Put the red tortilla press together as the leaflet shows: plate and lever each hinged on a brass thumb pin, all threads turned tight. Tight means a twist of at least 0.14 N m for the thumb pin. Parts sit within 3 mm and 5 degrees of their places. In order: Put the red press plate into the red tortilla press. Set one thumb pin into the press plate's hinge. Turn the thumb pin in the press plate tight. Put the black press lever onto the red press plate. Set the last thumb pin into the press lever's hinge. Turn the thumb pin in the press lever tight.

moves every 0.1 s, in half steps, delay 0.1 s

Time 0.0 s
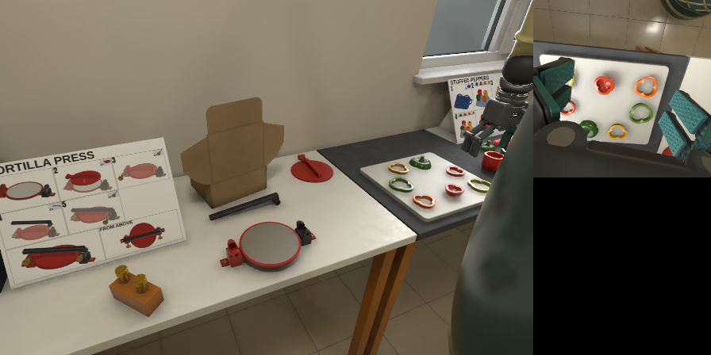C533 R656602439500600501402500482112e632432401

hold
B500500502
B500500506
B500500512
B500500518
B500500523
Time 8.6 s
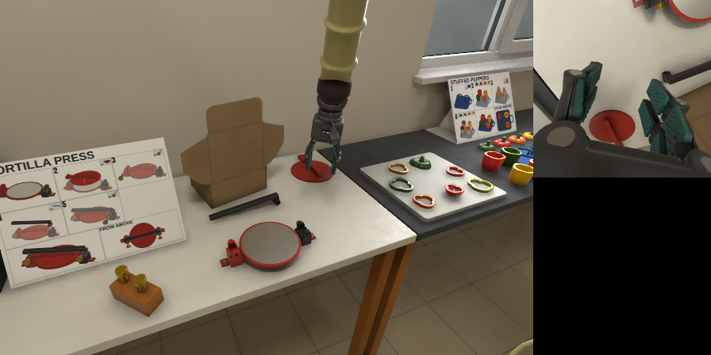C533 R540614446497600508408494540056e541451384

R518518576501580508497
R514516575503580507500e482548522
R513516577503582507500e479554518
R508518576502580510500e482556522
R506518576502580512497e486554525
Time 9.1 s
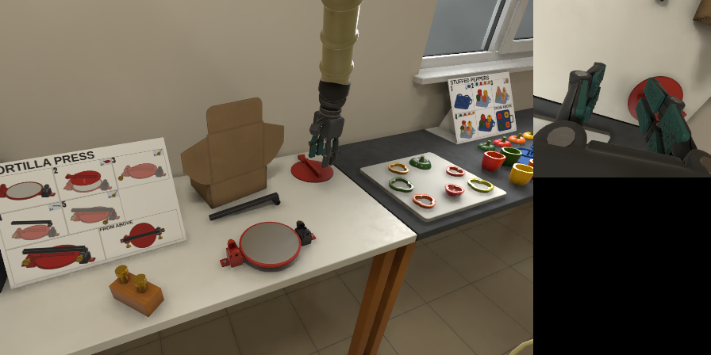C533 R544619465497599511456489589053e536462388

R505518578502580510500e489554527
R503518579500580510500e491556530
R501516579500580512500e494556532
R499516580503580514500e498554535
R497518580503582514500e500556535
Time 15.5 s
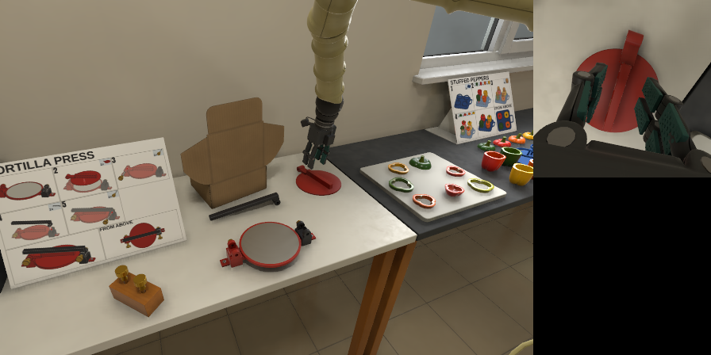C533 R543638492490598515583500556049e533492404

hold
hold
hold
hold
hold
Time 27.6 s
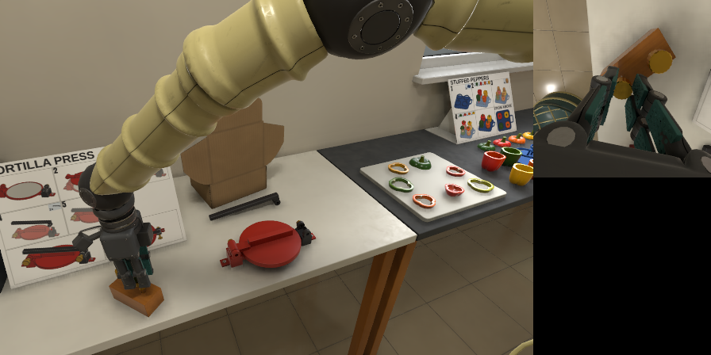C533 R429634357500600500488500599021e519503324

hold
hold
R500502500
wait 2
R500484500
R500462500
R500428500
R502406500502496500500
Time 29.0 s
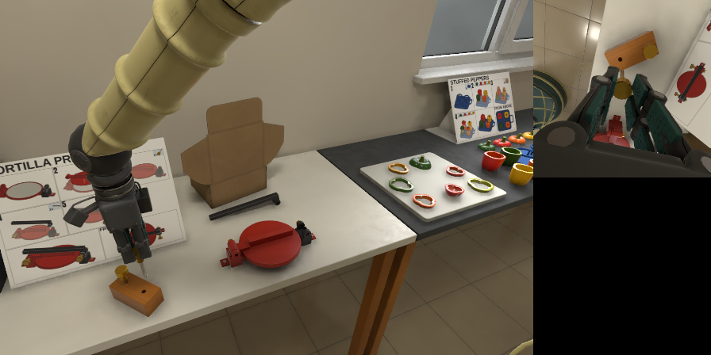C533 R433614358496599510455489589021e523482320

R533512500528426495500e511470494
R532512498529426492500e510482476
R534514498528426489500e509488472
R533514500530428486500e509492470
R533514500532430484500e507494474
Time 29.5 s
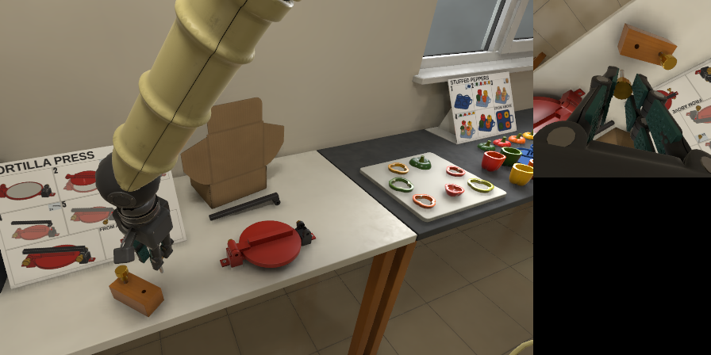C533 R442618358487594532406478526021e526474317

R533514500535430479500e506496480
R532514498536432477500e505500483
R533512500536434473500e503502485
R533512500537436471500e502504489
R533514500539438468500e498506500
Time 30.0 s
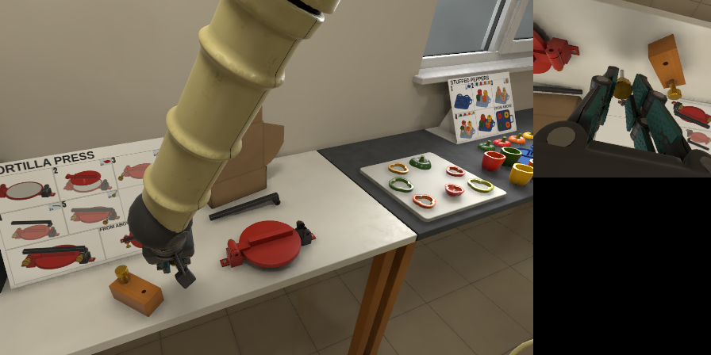C533 R451622358481584550406500465021e527474313

R533514500538440466500e494508511
R533514500540440464500e489508530
R533514500542442462500e485514548
R531514502541446460500e481520563
R531512500542448455500e481528559
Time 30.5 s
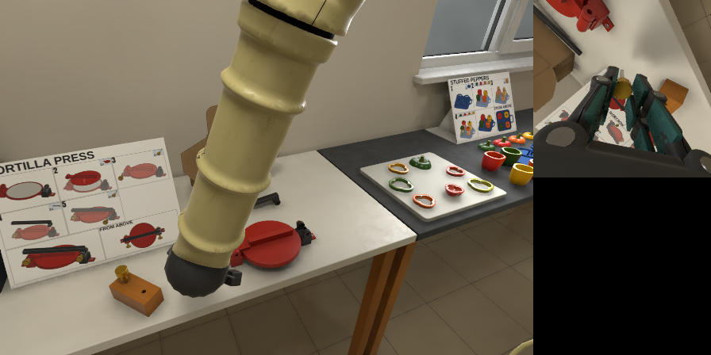C533 R460626358473568568452552429021e524477323

R533514500544452453500e482538544
R532514498544456453500e487540515
R533514500546458451500e488544502
R534514498547460448500e491544487
R535514500547462446500e490548492
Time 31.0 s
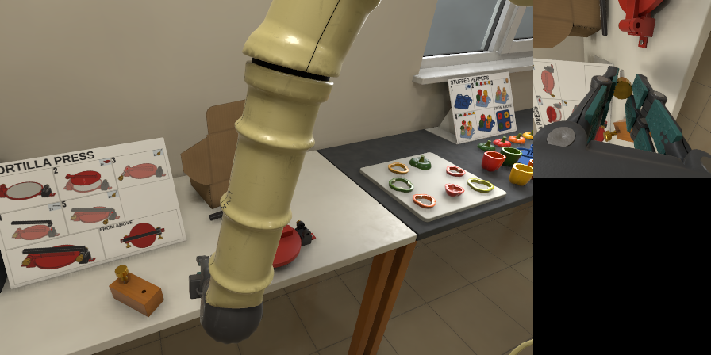C533 R469630358469549581514587452021e521487327

R533512500549466446500e490550500
R533514500548470444500e491552496
R533514500548472444500e493554493
R535514500550476442500e493556495
R535514500550480442500e493560503
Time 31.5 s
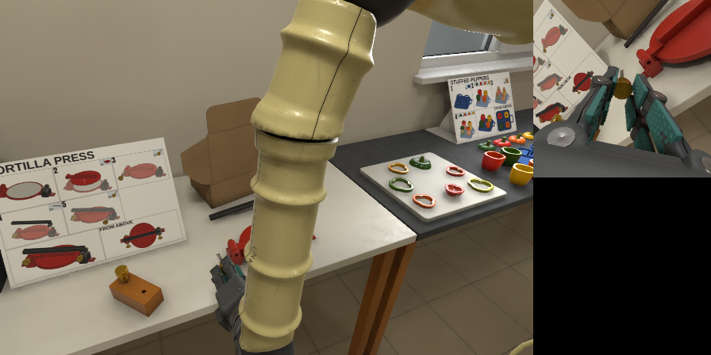C533 R477633358465530589563578498021e519498327

R532514498550484440500e496558491
R533514500550486440500e498560488
R532514498550490440500e499562492
R531518500546494444500
R522534506537496456500
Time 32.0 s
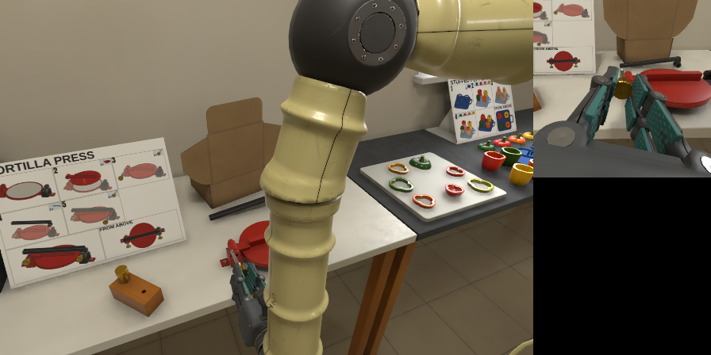C533 R486637358464508593591523534021e518513326

R512546510523498471500e505568483
R504546511512500486500e503558504
R500538510
R499520506
R500506502500498500500
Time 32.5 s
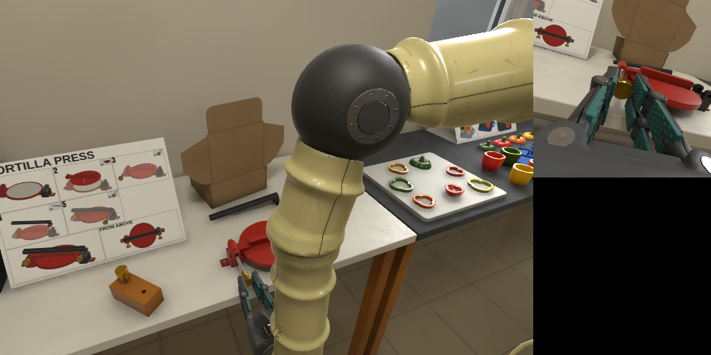C533 R488648360464500593593500536021e519529322

hold
hold
R500498500
R498496502
R499494504
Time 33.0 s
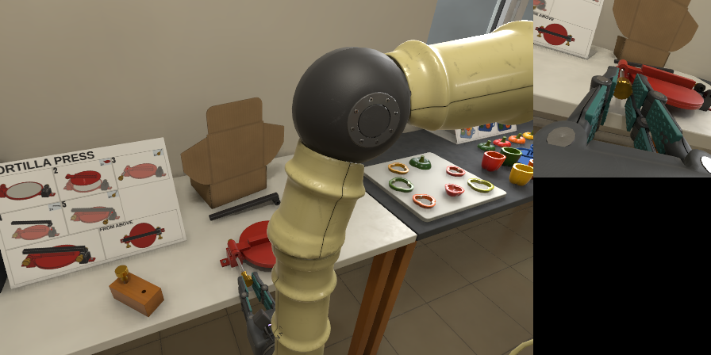C533 R488648361463500593593500537021e519529322

R497496507
R498500509
R498502511
R498502511
R496500509
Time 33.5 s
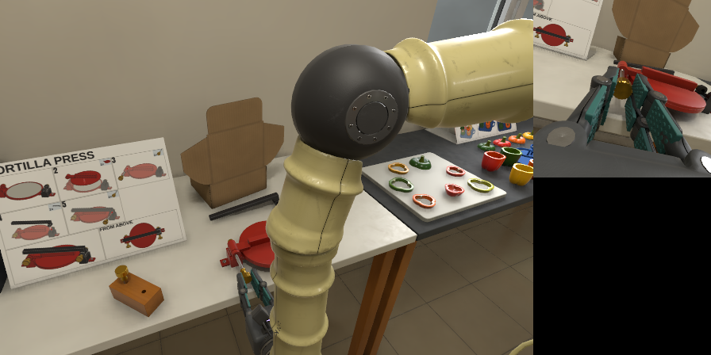C533 R487648363463500593593500537021e519529323

R496500509
R496500511
R496498511
R496498509
R496498509
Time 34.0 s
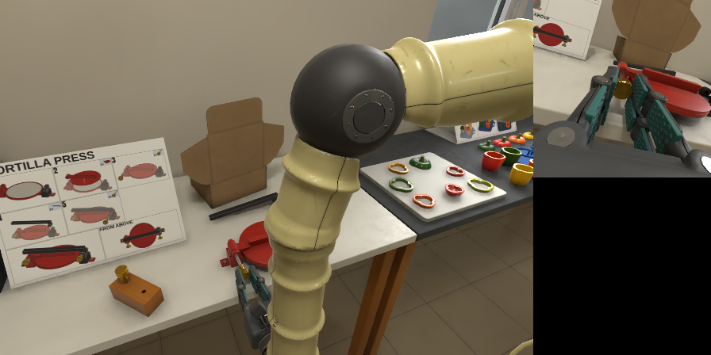C533 R486648366463500593593500537021e518529324

R496500509e498500513
R496500511
R496498511
R496498511
R498498509
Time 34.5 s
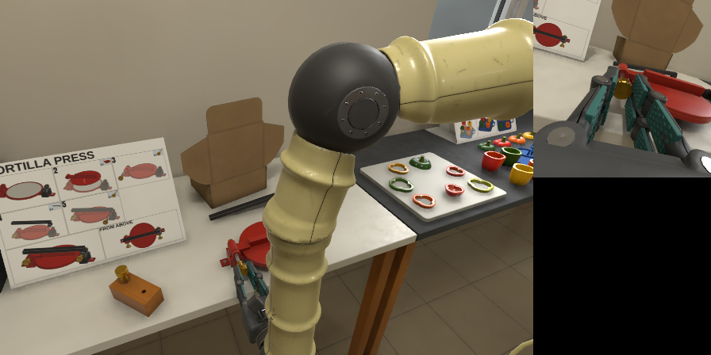C533 R485648369463500593593500537021e518529327

R496500509
R496500511
R496500511
R496498509
R496498509
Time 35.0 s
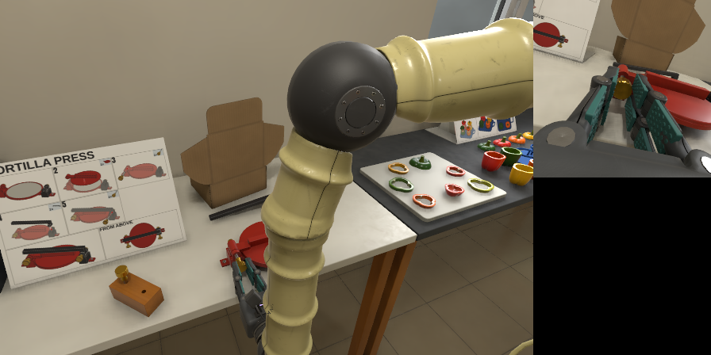C533 R484648372463500593593500537021e518529328

R498498509506500487500
R499500504519500452500e501500494
R500500500532500421500
R500498500537500407500e503500481
R500498500537500405500
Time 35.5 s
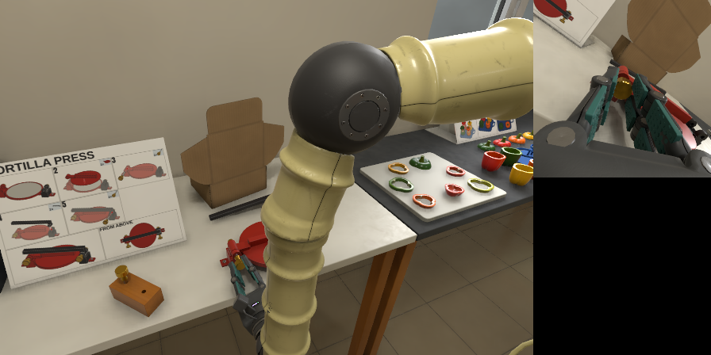C533 R483648373463500593579447531021e518529325

R500500500537500405500e504498477
R500500500539500405500e503502483
R500498500539500405500
R500498500539502405500e504500479
R500498498537502405500
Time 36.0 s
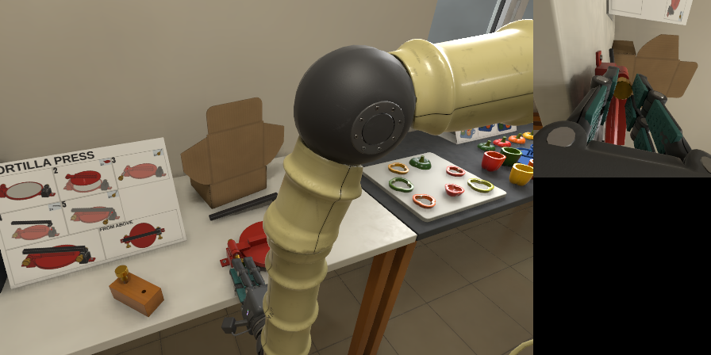C533 R483648373463499593513401504021e519529321

R500500500537500405500e503498485
R500500500539500405500
R500498502539500405500e503500485
R500498500537500405500
R498498502533500416500e501500494
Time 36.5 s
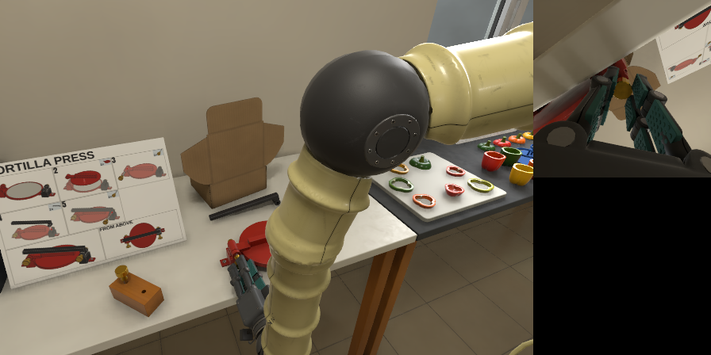C533 R483648374462499593431433472021e520530316

R497498505520500454500e497500515
R496498509
Re497500515
R495498507500500500500
hold
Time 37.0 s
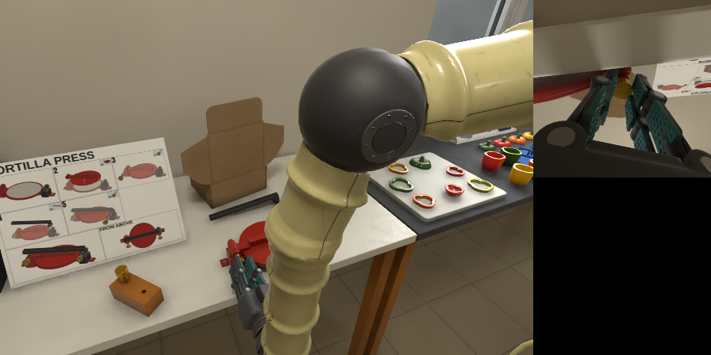C533 R483648374463500593415461465021e520529317

hold
R497498505483500542500
R498498502469500581500e497498517
R498498502463500597500
R498498502462500599500e496500521
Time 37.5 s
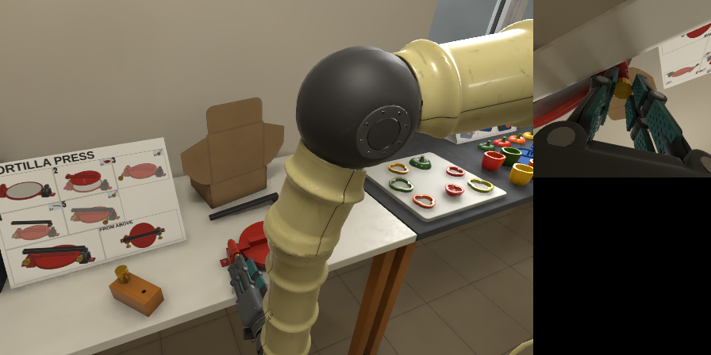C533 R483648374463500593436428474021e519529319

R498498502462500599500
R498498502462500599500e496498523
R498498502462500599500e495498529
R498498502462500599500
R498498502461498597500e497498525
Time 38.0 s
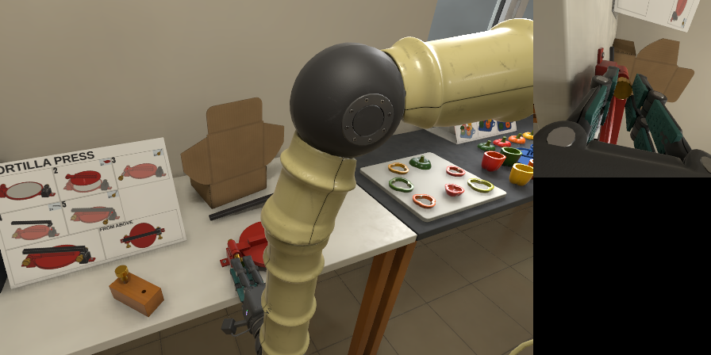C533 R483648374463500593530405511021e518529325

R498498502461500597500
R498498502461500597500e497498527
R498498502462500599500e496502533
R498498502461500597500
R498498502461500597500e497502529
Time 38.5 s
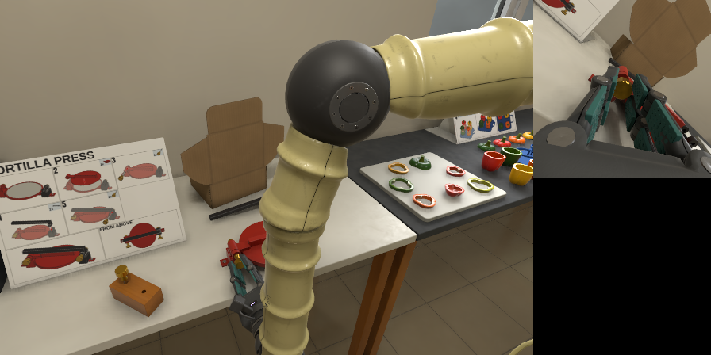C533 R483648374463500593587464534021e518529331

R498498502462500599500e498502535
R498498502462500599500e499502537
R498498502461500597500e498504535
R498498502461500597500e499504537
R498498502462500599500e500508543
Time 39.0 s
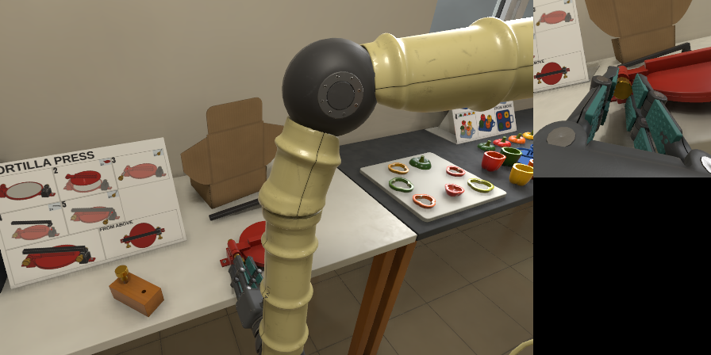C533 R483648374463500593571564528021e517530341

R498498502460500601500
R498498502459500604500e502506542
R498498502461500603500e503514550
R498498502460500601500
R498498502458500602500e505512548
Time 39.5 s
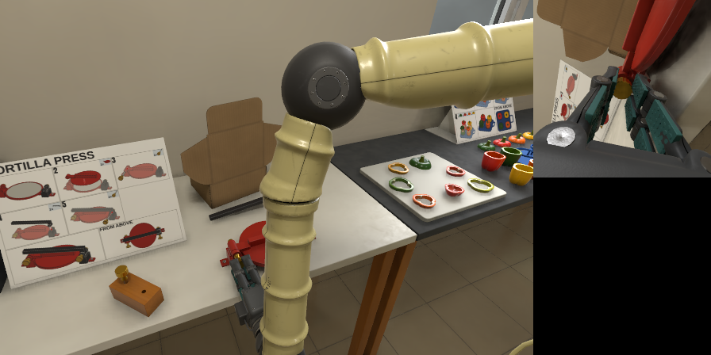C533 R483648374463500593487599495021e518533353

R498498502459500604500
R498498502459500604500e508518553
R498498502459500604500
R498498502459500604500e513522557
R498498500460500601510
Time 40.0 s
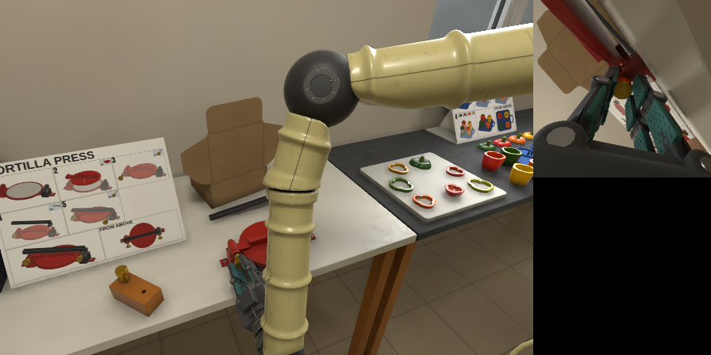C533 R483648374463500593419548468021e519537363

R498498500483500542509
R502500498515500459500e495490483
R504500491534500412500
R504498489540500401500e488480447
R502498491540500399500e491480451
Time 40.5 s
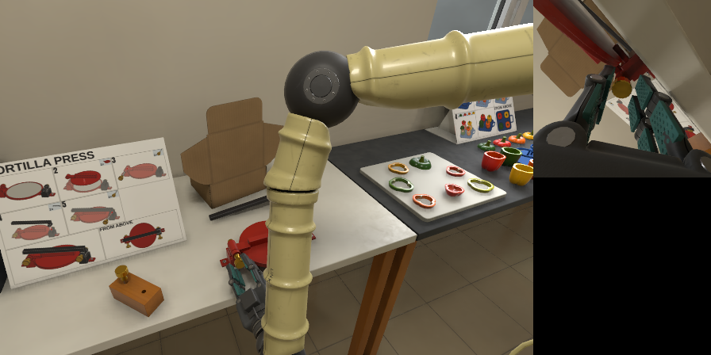C533 R483648373462499593432568473030e519536361

R502500498538500401500e493482451
R500500500538500401500e493482452
R500500498538502401500
R500498498540502401500e496488458
R500498498540500401500
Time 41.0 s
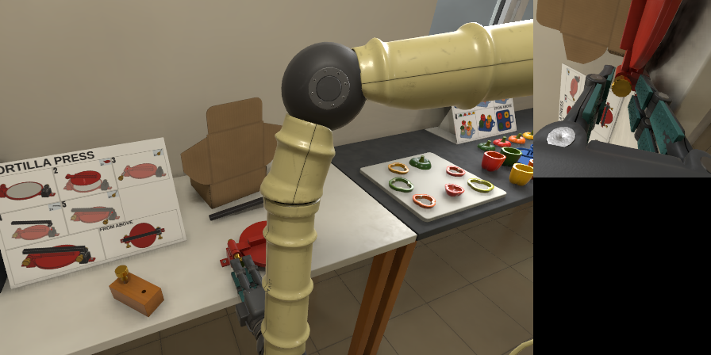C533 R483648373462500593518598508030e517532348

R502500500538500401500e498488460
R502498498539502403500e499492464
R500498498539502405500e500494467
R500500500537500405500
R500500500537500405500e502494465
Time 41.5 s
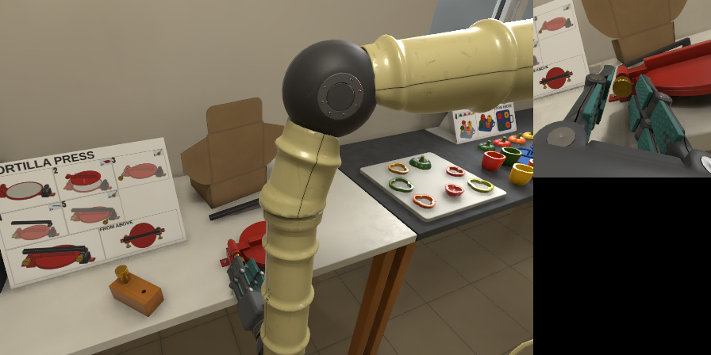C533 R483648373463500593586537535030e517530337

R500498500537502405500e501498473
R502500498537502405500
R500500500537500405500e503494471
R500498498537500405500e502500477
R502500500537500405500
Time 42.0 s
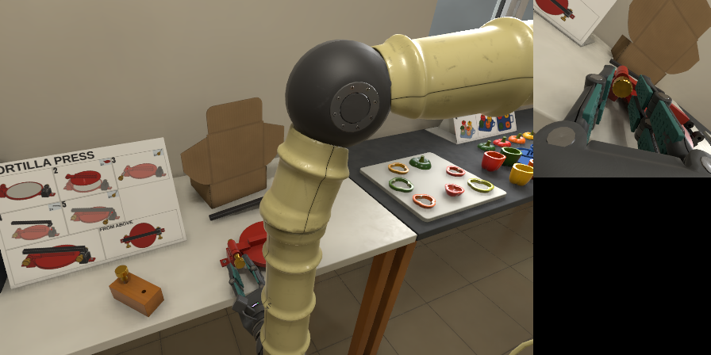C533 R483648373463500593582453533030e518529330

R500500500537500405500e503498473
R496498503539500405500e503496483
R499500506539502405500
R499500506537500405500e503500481
R497500505531500417483
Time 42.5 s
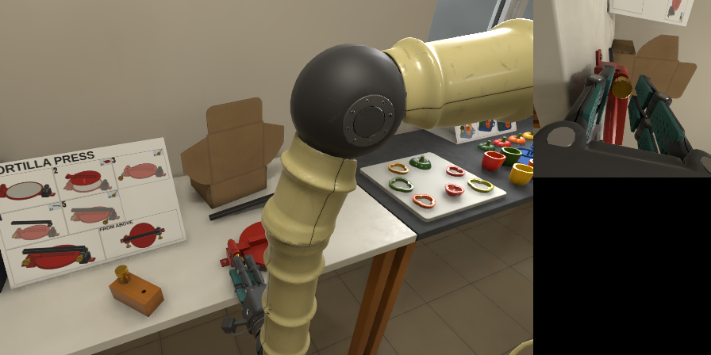C533 R483648374463499593510401503030e519529324

R499498504505500485500e499498504
R500498500478500557500
R500498500464500590500e496500523
R500498500461500597500
R500498500461500597500e497500525
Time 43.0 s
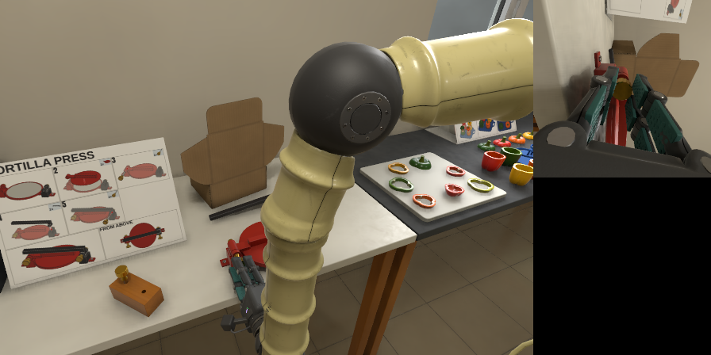C533 R483648374463499593541410516022e518529326

R500500500461500595500
R500500500463500593500e497500529
R500500500463500595500
R500500500461500595500e497500529
R500500500461500595500e497502537
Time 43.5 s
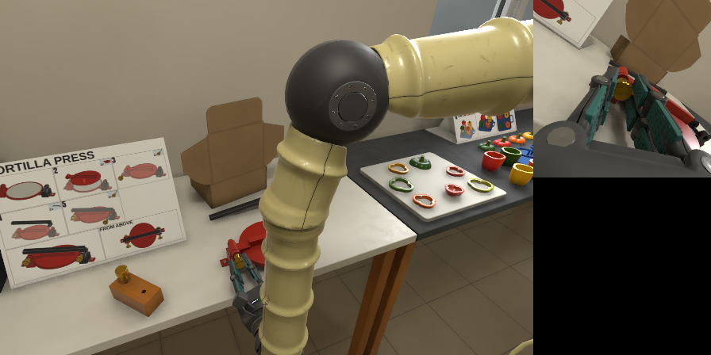C533 R483648375463499593590477536022e518529332

R500500500463500595500
R500500500461500595500e498504535
R500500500461500595500
R500500500463500595500e500504535
R500500500461500597500e501506538
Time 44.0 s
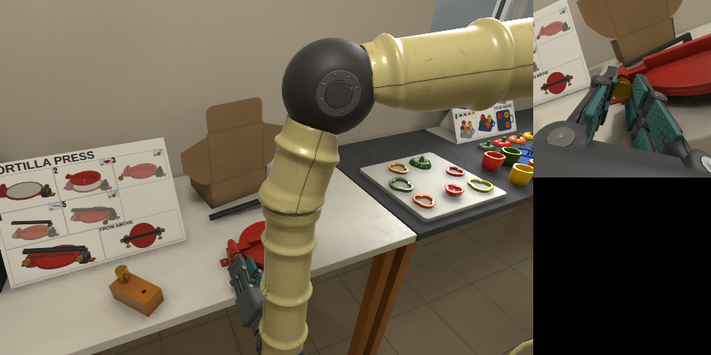C533 R483648375463500593562574525022e517531343

R498500500462500599500e502508542
R498500498462500599500e503512546
R498498498460498599500
R498498500459498597500e504510542
R498498500460500599500e505514550
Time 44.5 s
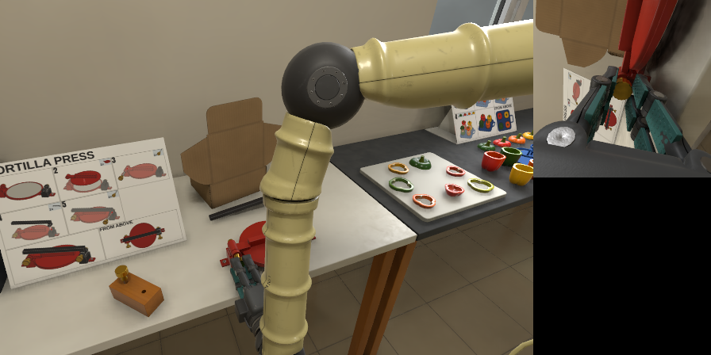C533 R483648375463500593484598494022e517533352

R498498500460500599500
R498498498460500599500e510516551
R498498498460500599500
R498498500460498601500e514524554
R500498498473498570510
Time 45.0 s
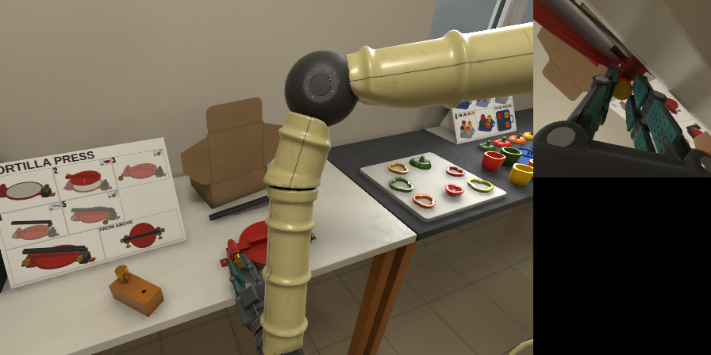C533 R483648375462500593411527464022e521539368

R501498496504500491508
R502500491530500423500e487482454
R504500489540500401500e488478447
R504498491540502399500e490480449
R504498497540502401500e491480453
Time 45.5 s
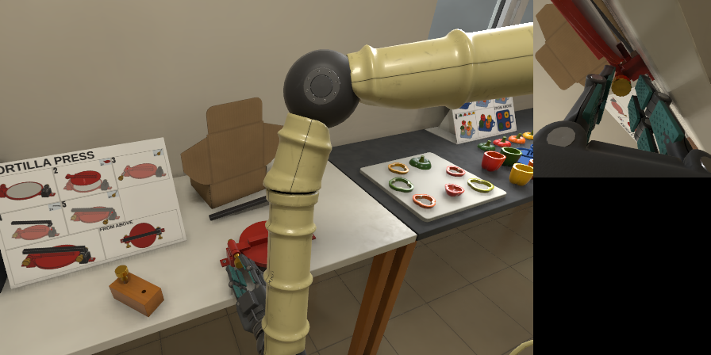C533 R483648373462499592433569473030e519537362

R502502500538500401500
R500500498538502401500e495484450
R500496498540502401500e496486458
R502500500540500401500
R502500500538500401500e498488458
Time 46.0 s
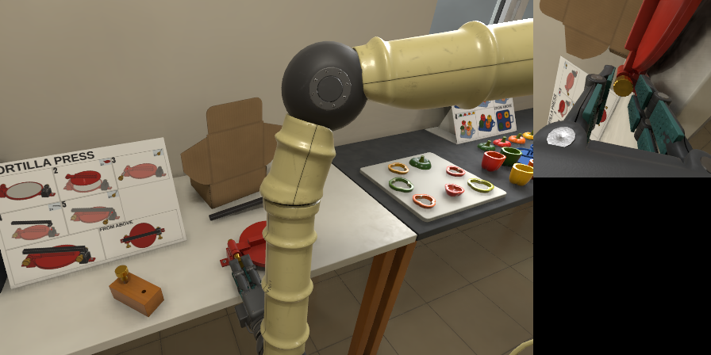C533 R484648373462500593528595512030e517532346

R500496498532502421500
R500500498515502461500
hold
R498498502500500498500
R500498502500500500500
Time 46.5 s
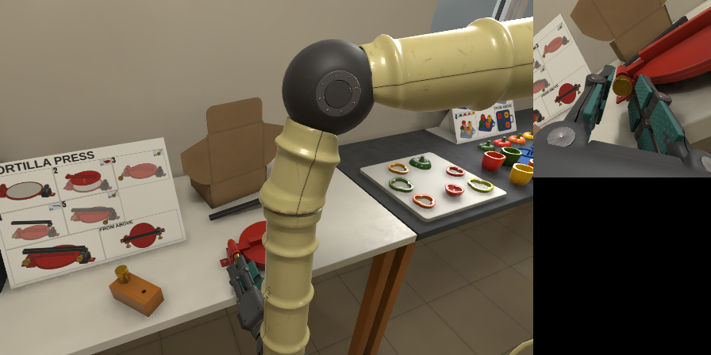C533 R483648373463500593561576524030e517530342

R500498500507500482500e500498498
R500500498522500445500e499500486
R500500498533500416500
R502498500537500407500e501492463
R500498498537500405500e502494467
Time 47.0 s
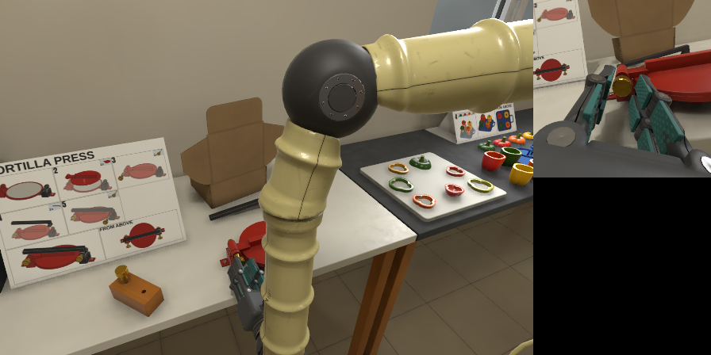C533 R483648373463500593589527536030e517530336

R502500498537500405500e501498475
R500500500539500405500
R500500500537500405500e502500469
R500498498537500405500e502498477
R502498500537502405500
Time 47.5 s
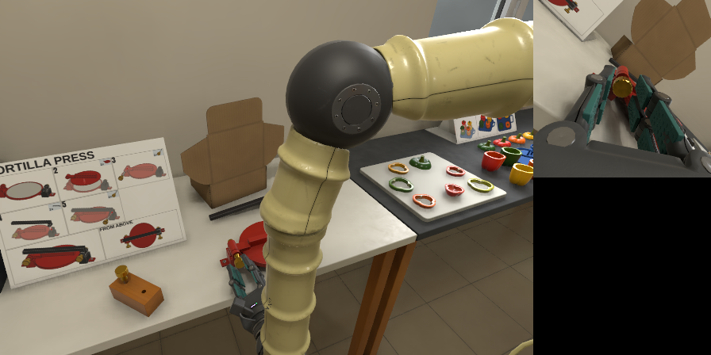C533 R483648373463500593571435528030e518529329

R500500502537500405500e503498475
R497500505537500405500e503500481
R497500507539500405500
R499500506539500405483e503500483
R498498502518500456500
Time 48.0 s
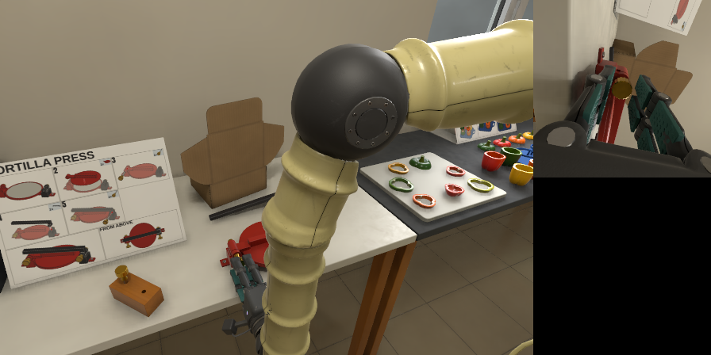C533 R483648374462499593491401495029e519529322

R498500502486500533500
R500498500467500582500e496498523
R500498500461500595500
R500498502461500597500e497500525
R500498500461500595500
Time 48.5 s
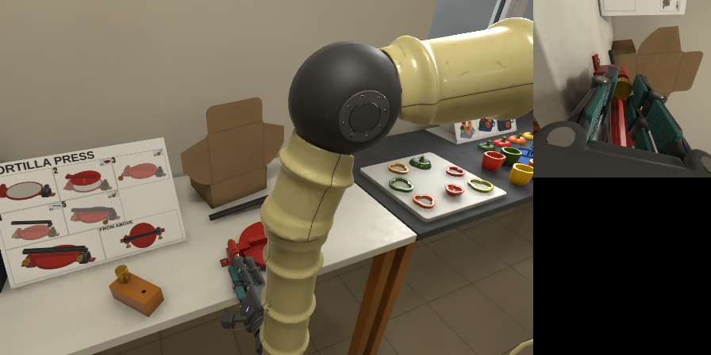C533 R483648374463500593543411517021e518529326

R500498500461500595500e496500531
R500498500463500595500
R500498502463500595500e497502529
R500498500461500597500
R500498500463500595500e498504533
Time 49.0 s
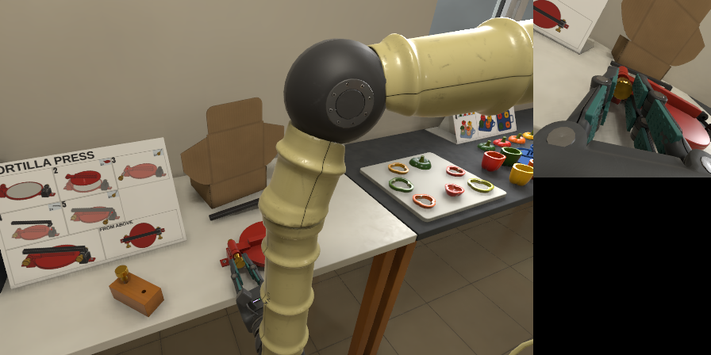C533 R483648374463500593593498537021e517529334

R500498500463500593500
R500498500461500595500e499504537
R500498500461500597500
R500498500461500597500e500508543
R498498500461500597500
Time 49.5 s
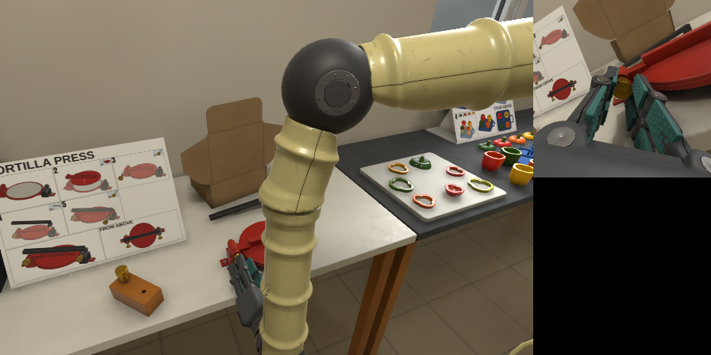C533 R483648375463500593554582522021e517531344

R498498500460500599500e502508542
R498498500460500599500
R498498500460500599500e505512546
R498498500460500599500
R498498500460500599500e508514551
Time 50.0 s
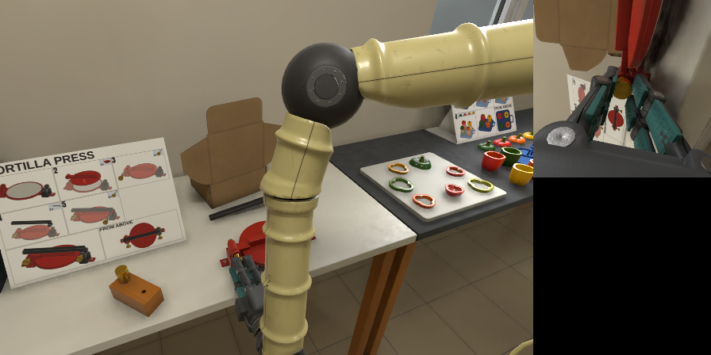C533 R483648375463500593464592486021e518534356

R498498500460500599500
R498498500460500599500e510518553
R498498500460500601500
R498498500463500595510e514522552
R500498498490500524509
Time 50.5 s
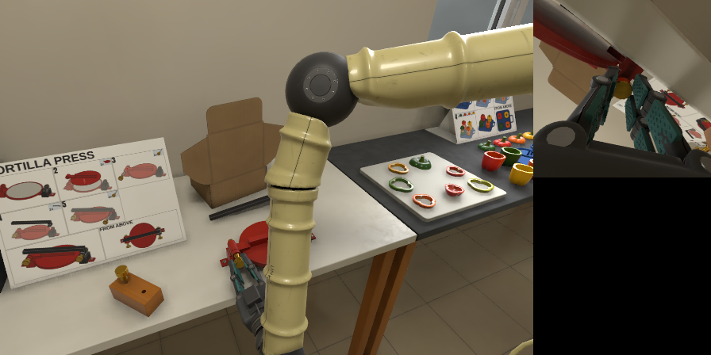C533 R483648375463500593410526464021e520538367

R503498493522500443500
R504500487539498405500e486478446
R504500489541500396500e488482447
R504500497541502396500e491480451
R502498500540502399500
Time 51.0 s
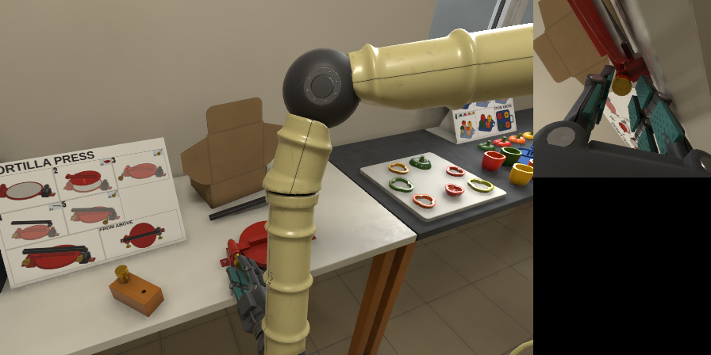C533 R483648373462500593442578477030e519536360

R502500498540502399500e495484450
R501500496538502401500
R502500498538500401500e497490462
R500500500538500401500
R500500502539502403500e499490462
